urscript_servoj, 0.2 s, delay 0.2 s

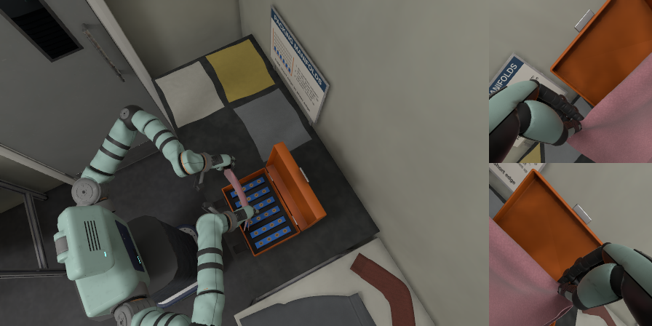R joints 136 60 -109 115 -128 77 -108, 531 -117 269, 17 -1 -98, 98 -11 17, 0, tips 15 40 102, 19 47 105, 4 44 103. L joints 104 56 -68 108 92 -96 102, 550 72 269, 17 -2 -99, -98 10 -17, 0, tips 13 -41 102, 20 -47 106, 4 -45 104. Torso joints 225. Base. Camera 493 -300 1319, 10 32 -94, 87 -49 -7
servoj([2.3782, 1.0545, -1.9029, 2.0048, -2.2306, 1.3400, -1.8807]) # right
rq_move(255) # right
set_thumb([0.015, 0.040, 0.102]) # right
set_index([0.019, 0.047, 0.105]) # right
set_middle([0.004, 0.044, 0.103]) # right
servoj([1.8137, 0.9711, -1.1913, 1.8921, 1.6068, -1.6764, 1.7763]) # left
rq_move(255) # left
set_thumb([0.013, -0.041, 0.102]) # left
set_index([0.020, -0.047, 0.106]) # left
set_middle([0.004, -0.045, 0.104]) # left
set_torso([0.225])
set_base([0.000, 0.000, 0.0000])

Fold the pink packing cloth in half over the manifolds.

servoj([2.3784, 1.0456, -1.9016, 1.9985, -2.2290, 1.3419, -1.8811]) # right
set_thumb([0.017, 0.060, 0.090]) # right
set_index([0.016, 0.028, 0.096]) # right
set_middle([0.004, 0.039, 0.100]) # right
servoj([1.8098, 0.9781, -1.1890, 1.8952, 1.6058, -1.6725, 1.7727]) # left
set_thumb([0.016, -0.062, 0.090]) # left
set_index([0.016, -0.027, 0.096]) # left
set_middle([0.004, -0.037, 0.100]) # left
set_base([-0.010, -0.071, 0.0432])
